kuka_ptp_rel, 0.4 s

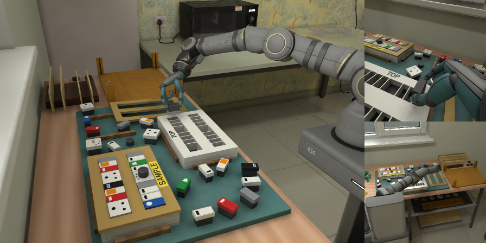R joints 66 73 17 35 34 79 -53, 452 -381 904, 4 57 -82, 100 -6 1, 19, tips 14 18 105, 13 61 105, 5 38 53. Torso joints 539. Base. Camera 755 488 1321, -32 -83 -46, -93 36 0

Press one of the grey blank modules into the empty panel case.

PTP_REL {A1 -3.52, A2 12.70, A3 -3.35, A4 -22.21, A5 3.33, A6 10.06, A7 4.05}
GRIP(4.5)
